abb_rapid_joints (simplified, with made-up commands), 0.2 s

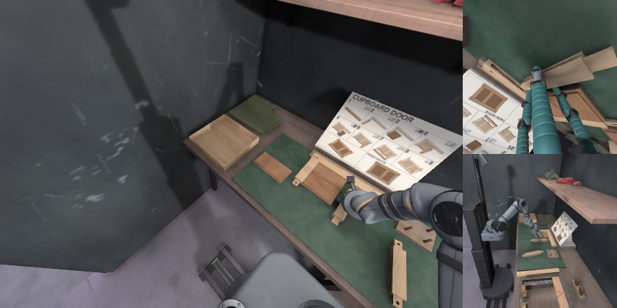R joints 62 -99 46 118 67 -27 70, 565 61 860, 57 0 -82, -82 -1 -57, 59. Torso joints 765. Base. Camera -8 221 1591, 43 43 -80, 71 -71 0
MoveAbsJ [61.7,-98.9,46.0,117.6,66.8,-27.0,70.5], v10, fine, tool0;
g_MoveTo 58.7;
Set_torso [765.2];
Set_base [0.0,0.0,0.0];

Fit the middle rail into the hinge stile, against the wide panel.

MoveAbsJ [62.1,-99.8,45.2,118.6,67.1,-27.3,70.9], v30, fine, tool0;
